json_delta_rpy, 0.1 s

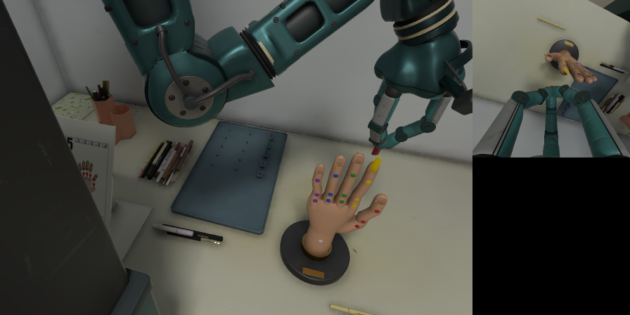R 237 -341 283, 1 0 -100, 15 99 0, 0, tips 0 -5 151, 6 3 151, -7 4 152. Base. Camera -163 -214 553, 72 19 -67, 28 -96 3

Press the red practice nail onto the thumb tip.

{"arm": {"position": {"x": -10.9, "y": -5.6, "z": -0.2}, "rotation": {"roll": 0.0, "pitch": 0.0, "yaw": -4.1}, "grip": 0.15}}
